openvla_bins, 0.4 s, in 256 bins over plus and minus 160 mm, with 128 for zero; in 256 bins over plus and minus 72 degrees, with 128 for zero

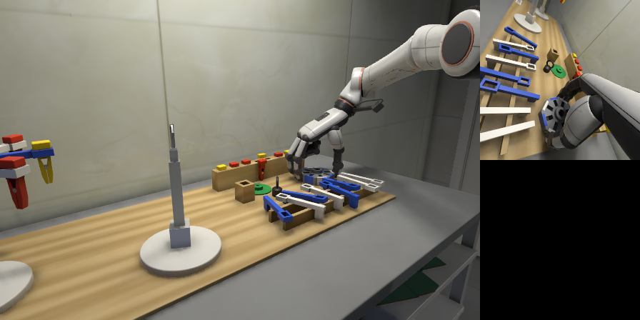R 230 38 900, 2 96 28, -100 4 -7, 90, tips 21 10 177, 34 121 178, 9 121 178, -14 58 86, -30 57 78. Base. Camera 329, -2 -96 -29

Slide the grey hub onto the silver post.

127 110 122 128 128 128 141 128 123 129 128 130 128 128 132 129 128 129 125 128 129 125 128 128 128
